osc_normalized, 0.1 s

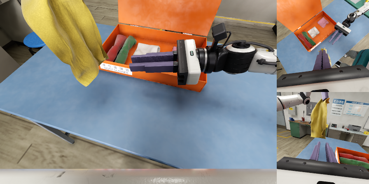R 426 10 202, 13 98 -17, 99 -13 0, 23. L 422 134 399, 28 -32 -91, -76 -65 0, 3. Base. Head 0 55. Camera 142 0 460, 57 0 -82, 0 -100 0

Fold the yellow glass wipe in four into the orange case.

[0.003, 0.022, 0.003, -0.006, 0.007, 0.006, 0.67, -0.001, 0.001, -0.003, 0.000, 0.000, -0.074, 1.00, 0.000, 0.000, 0.000, 0.000, 0.000]
